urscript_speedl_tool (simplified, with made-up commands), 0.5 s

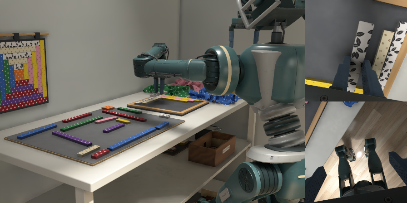R 416 107 1643, 0 100 0, 97 0 26, 110. L 36 348 1739, 0 100 -1, -83 0 55, 21. Base. Camera 419, 0 22 97, 100 -1 0

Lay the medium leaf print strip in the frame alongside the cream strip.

right: speedl(in_tool([0.000, 0.000, 0.000, 0.00, 0.00, 0.00]), a=5)
right: rq_move(0)
left: speedl(in_tool([-0.121, 0.011, 0.001, 0.00, 0.00, -0.03]), a=5)
left: rq_move(218)
set_base([0.000, 0.000, 0.000])
